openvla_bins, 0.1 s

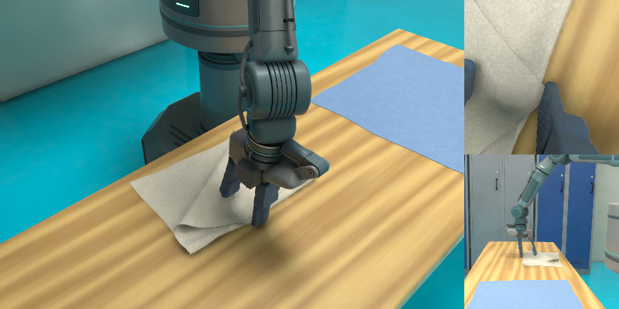R 43 99 792, -6 74 67, 67 52 -53, 61. Camera 585, 0 -78 -62

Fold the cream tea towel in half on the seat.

133 129 127 128 121 122 171
